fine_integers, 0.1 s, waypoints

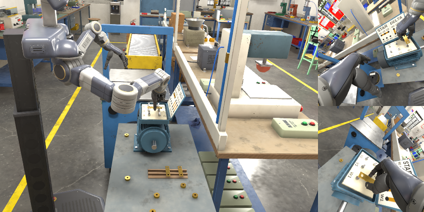R 506 -141 1021, 0 2 -100, 35 94 2, 8, tips 15 30 124, 16 61 126, 7 44 69, -10 41 61, -22 40 55. L 352 88 1182, 0 0 -100, -100 0 0, 96, tips 15 12 123, 21 -106 124, 4 -106 125, -13 -107 122, -28 -104 102. Base. Camera 10 -1350 1631, 36 83 -42, 93 -37 5
50597,-14070,102068,-5552,-30891,-386,792,1518,2959,12447,1581,6089,12553,654,4414,6875,-987,4128,6106,-2161,3990,5489,35170,8824,118180,22213,-22208,-43,9600,1500,1195,12309,2112,-10563,12425,400,-10617,12531,-1257,-10691,12154,-2816,-10435,10223,0,0,0

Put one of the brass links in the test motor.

50680,-13880,100894,-5157,-31029,-440,0,1514,3481,12338,1644,5597,12424,651,4407,6856,-994,4143,6096,-2104,4002,5547,35134,8781,118183,22214,-22212,-25,9600,1500,1195,12310,2112,-10562,12425,401,-10616,12531,-1257,-10691,12154,-2816,-10434,10224,-13,23,2
